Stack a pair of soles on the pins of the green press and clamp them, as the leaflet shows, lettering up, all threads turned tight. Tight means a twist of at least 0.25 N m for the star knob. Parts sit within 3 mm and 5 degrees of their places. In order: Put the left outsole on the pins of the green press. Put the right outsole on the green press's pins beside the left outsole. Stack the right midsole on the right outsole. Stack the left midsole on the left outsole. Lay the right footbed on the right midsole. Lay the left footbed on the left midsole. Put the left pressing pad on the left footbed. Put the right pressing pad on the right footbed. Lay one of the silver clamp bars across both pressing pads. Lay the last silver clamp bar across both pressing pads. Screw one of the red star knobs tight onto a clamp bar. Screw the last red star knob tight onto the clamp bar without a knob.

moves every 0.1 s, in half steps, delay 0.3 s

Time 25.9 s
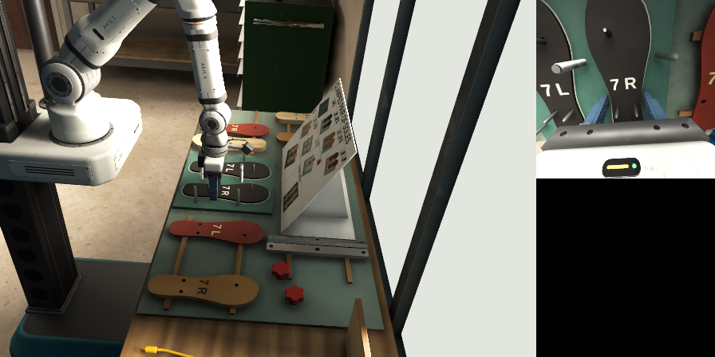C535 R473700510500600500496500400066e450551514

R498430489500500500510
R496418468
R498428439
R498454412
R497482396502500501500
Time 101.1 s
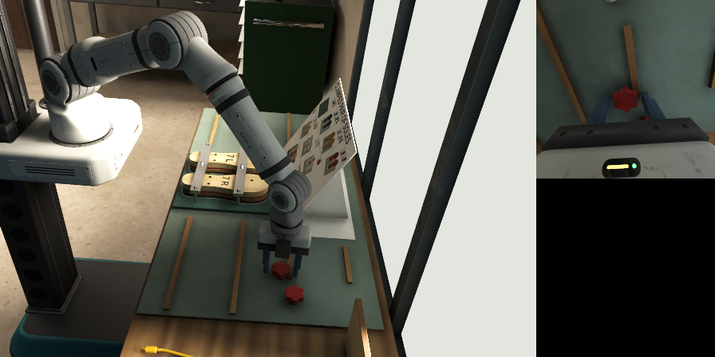C535 R517700435500600500599500489052e458580474

hold
R500470500
R498436503
R489408515500494500500
R479404532500488500500
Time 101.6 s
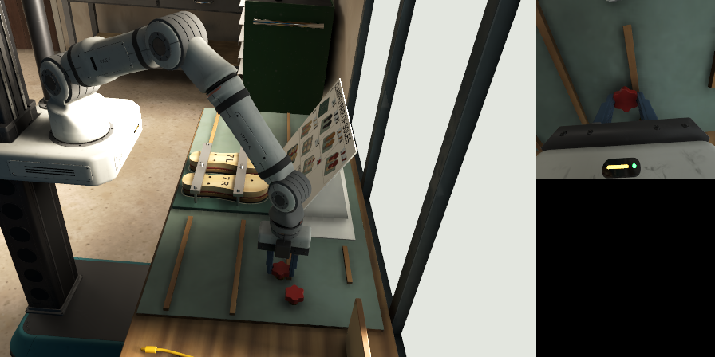C535 R517700435500600500599500489040e458580474

R466420557499478502500
R449446579499472502500
R440474595502470501500
R438490598502472501500
R438500598502474501500
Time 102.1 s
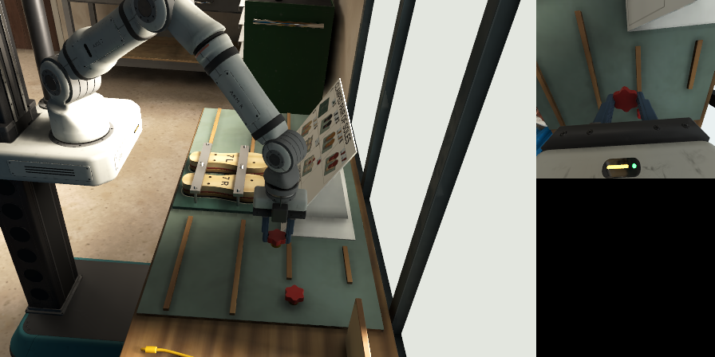C535 R512679443500600499600500500040e451564481

R438502598500474500500
R438500598500474500500
R438500598502474501500
R438500598502474501500
R438500598502474501500
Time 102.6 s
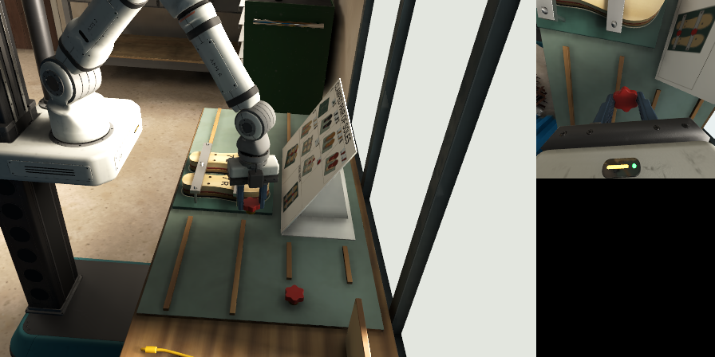C535 R498677466500600499598500521040e442549494

R438500598500474500500
R438500598500474500500
R438500598502474501500
R438500598502474501500
R438502598502474501500
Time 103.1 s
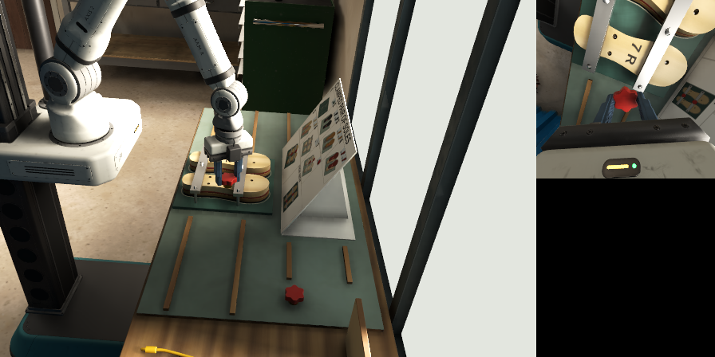C535 R481678494500600499589500546040e435540507

R440502595500476500500
R449506579500480500500
R461510560503484500500
R481512533
R493508512
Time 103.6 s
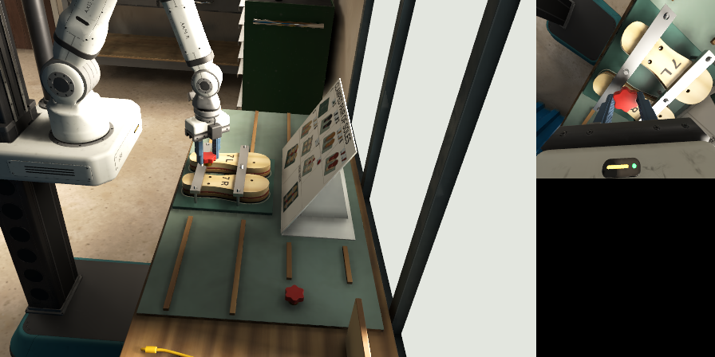C535 R466678519500600499577501564040e428534520

R499504502500500500500
hold
hold
hold
R501504498
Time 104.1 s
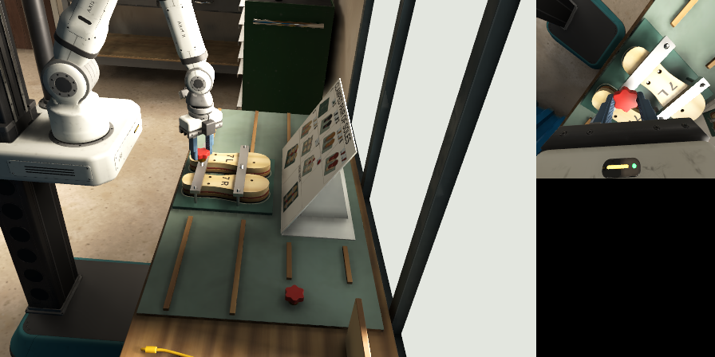C535 R462680525500600500573500568040e428534525

R500508497
R500510497
R500510500
R500510500
R500512500
hold
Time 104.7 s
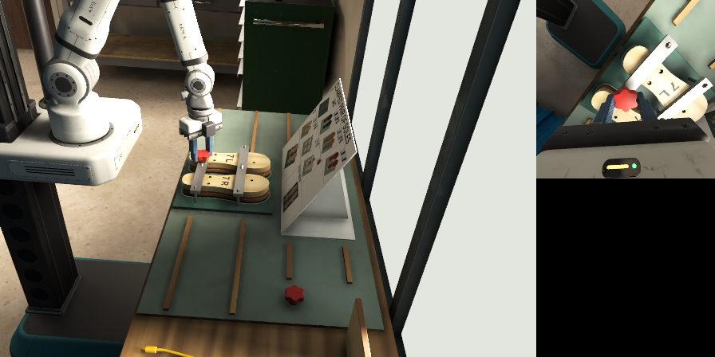C535 R462682525500600500573500568040e430535525

hold
R501504498500546500500
R501504498500592500500
R500504500500618500500
R500504500500620500500
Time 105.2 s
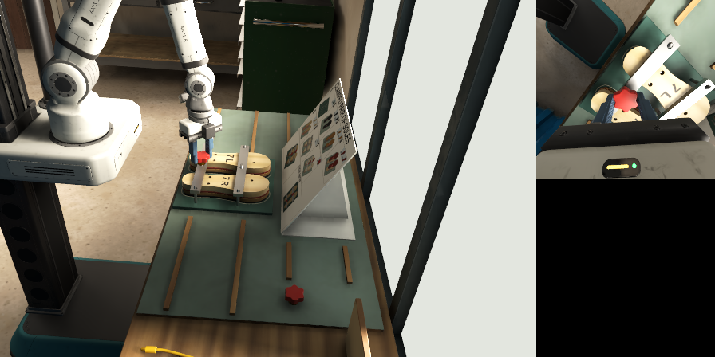C535 R462683525500600500573500568040e431536525

R500504500500622500500
R500504500500622500500
R500504500500622500500
R500504500500622500500
R500504500500622500500
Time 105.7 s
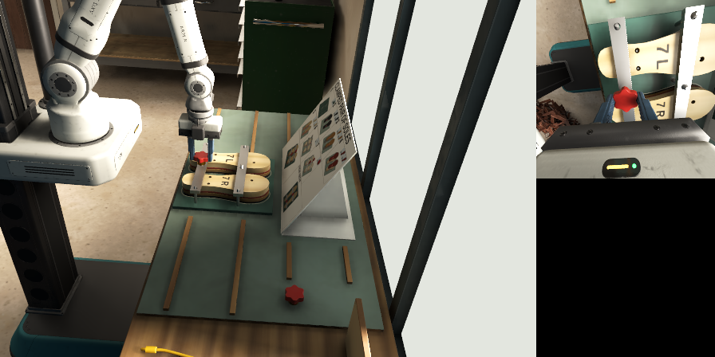C535 R462683525500600500599500483040e431536525

R500504500500620500500
R500504500500620500500
R500504500499622502500
R500504500499622502500
R500504500500622500500
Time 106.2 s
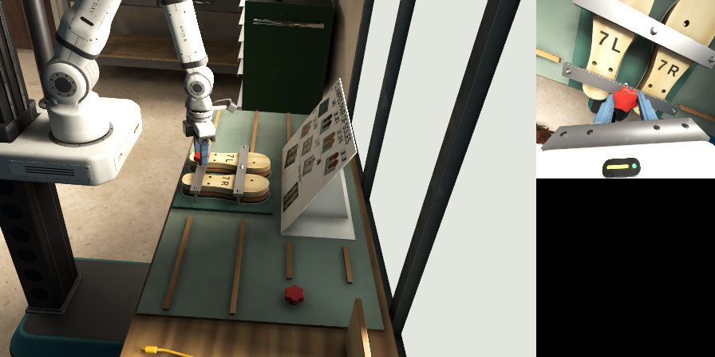C535 R462683525501600500534500406040e431536525

R500504500499620502500
R500504500499620502500
R500504500499622502500
R500504500499622502500
R500504500499622502500
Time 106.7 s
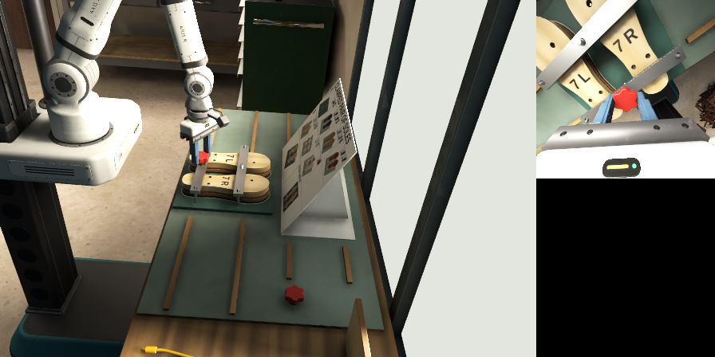C535 R462683525501600500435500424040e431536525

R501504498499622502500
R501504498499622502500
R501504498499622502500
R501504498499620502500
R501504498499614502513
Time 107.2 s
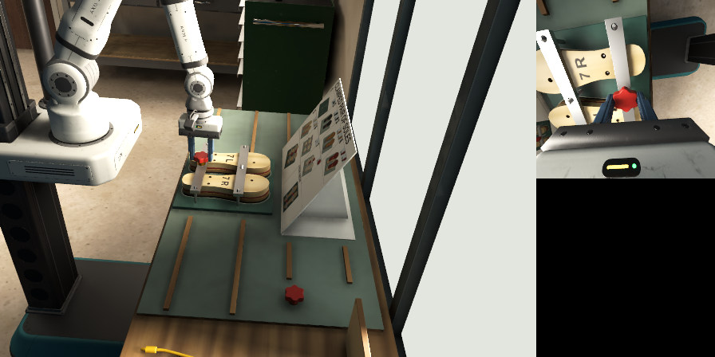C535 R462683525501600500402501519040e431536525

R501504498499574502500
R501504498499532502500
R500500500500506500500
R499498502500492500500
R500500500500450500500
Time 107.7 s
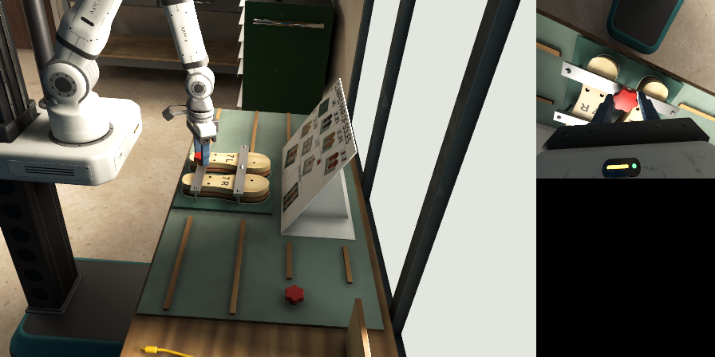C535 R462684525500600500458500591049e432537525

R500500500500404500500
R500500500500378500500
R499498502502374501500
R499500502502372501500
R500500500500372500500
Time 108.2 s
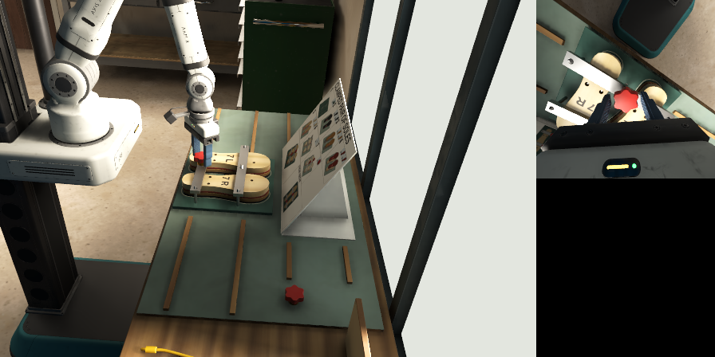C535 R463684525500600499441500581053e432537525

R498500499500372500500
R498500499500374500500
R498500499502374501500
R498500499502372501500
R500500500500372500500
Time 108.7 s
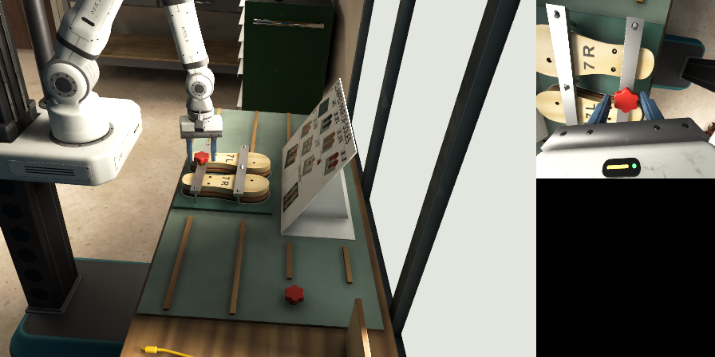C535 R462684525500600499402500482053e432536525

R500500500500372500500
R500500500500372500500
R500500500500372500500
R500500500500374500500
R500498500499374502500
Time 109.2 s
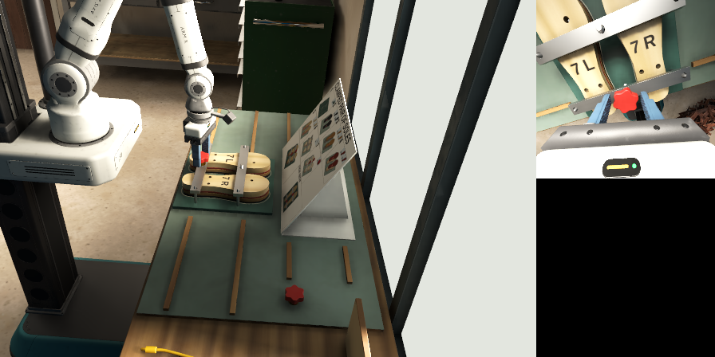C535 R462684525501600500484500401053e432536525

R501498498499372502500
R500500500500372500500
R500500500502372501500
R500500500502372501500
R500500500500372500500
